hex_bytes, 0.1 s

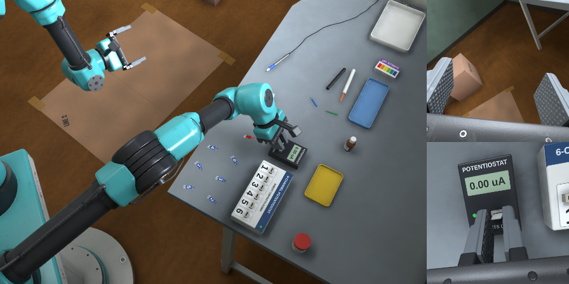R 194 1178 610, 43 87 -25, -50 0 -86, 14. L -253 1094 912, 77 15 62, 40 64 -65, 94. Camera 1244, 0 89 46, 100 0 0

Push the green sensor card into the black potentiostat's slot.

800800800800800800BE2800800800800800800000
